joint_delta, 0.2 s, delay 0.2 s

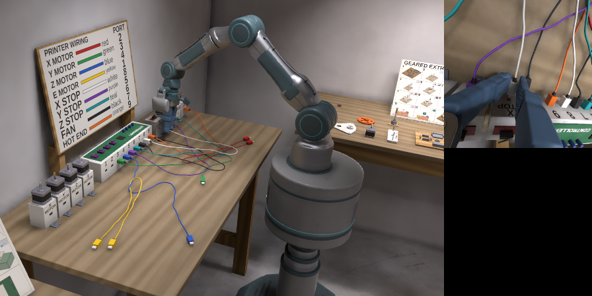R joints 9 43 87 15 53 -19, 646 -50 882, 0 20 -98, -1 98 20, 15. Torso joints 143. Base. Camera -139 1629 1701, 27 -86 -43, -94 -34 7

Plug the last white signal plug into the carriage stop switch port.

R498523457498518507493 B500500500
